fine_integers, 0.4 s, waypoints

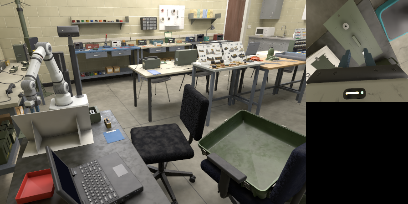R 483 -160 821, -1 0 -100, -90 44 1, 36. Base. Camera 1983 175 1448, -86 34 -39, 37 93 -1
48322,-15961,82118,16554,-26624,-133,3639,0,0,0

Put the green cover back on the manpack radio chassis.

48522,-15926,76394,21523,-22835,-126,3639,3,0,0
